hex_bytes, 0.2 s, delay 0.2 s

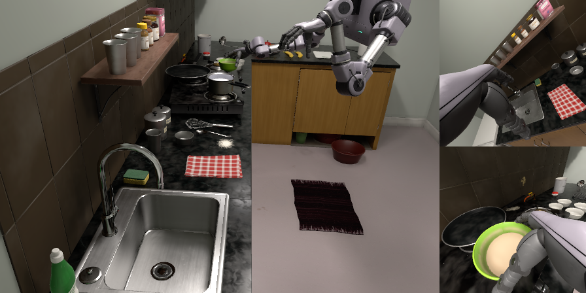R 83 698 2432, -59 75 -30, -45 0 89, 96, tips 14 -27 116, 27 116 117, 5 109 123, -15 98 123, -40 105 101. L 294 363 1452, -29 94 -17, 95 30 10, 96, tips 15 12 123, 26 -105 124, 5 -106 125, -16 -106 122, -40 -102 103. Base. Camera 1762, 1 47 88, 100 -2 0

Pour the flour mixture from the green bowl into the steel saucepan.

8FA6F97B6885809788000800800800800800800800800800800800800800800800800800800800800800000800800800800800800800800800800800800800800800800800800
